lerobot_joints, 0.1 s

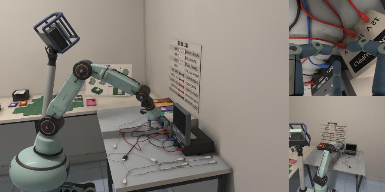R joints 16 16 91 20 39 -34, 593 -125 59, 41 5 -91, 91 9 41, 36, tips 0 -18 132, 26 15 133, -26 15 133. Torso joints 74. Base. Camera 170 -1496 710, 22 93 -30, 97 -24 -2
{"j1.pos": 16.4, "j2.pos": 15.9, "j3.pos": 90.9, "j4.pos": 20.1, "j5.pos": 39.2, "j6.pos": -34.3, "grip.pos": 25, "thumb_x.pos": 0.0, "thumb_y.pos": -17.9, "thumb_z.pos": 132.2, "index_x.pos": 25.9, "index_y.pos": 14.9, "index_z.pos": 133.1, "middle_x.pos": -25.9, "middle_y.pos": 15.3, "middle_z.pos": 133.5, "t1.pos": 73.7, "forward.pos": 0.0, "left.pos": 0.0, "turn_left.pos": 0.0}

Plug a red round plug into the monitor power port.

{"j1.pos": 18.4, "j2.pos": 12.0, "j3.pos": 94.9, "j4.pos": 25.8, "j5.pos": 45.2, "j6.pos": -53.0, "grip.pos": 18, "thumb_x.pos": 0.0, "thumb_y.pos": -17.1, "thumb_z.pos": 130.5, "index_x.pos": 17.4, "index_y.pos": 10.2, "index_z.pos": 129.7, "middle_x.pos": -17.3, "middle_y.pos": 10.0, "middle_z.pos": 130.2, "t1.pos": 73.7, "forward.pos": 0.2, "left.pos": 0.0, "turn_left.pos": 0.0}
